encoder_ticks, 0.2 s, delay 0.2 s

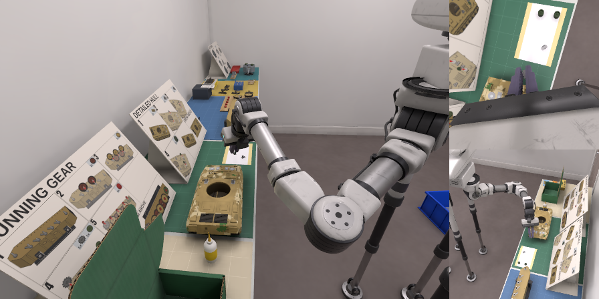R joints -48 73 76 119 100 79 -1, 711 -169 90, 22 -47 -85, -91 -41 -1, 8. Torso joints 529. Camera 658 581 528, 10 -86 -50, -99 -9 -4
1501,2876,2910,3398,3185,2948,2039,8,529

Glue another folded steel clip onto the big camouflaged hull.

1450,2888,2874,3268,2999,3040,2453,0,529
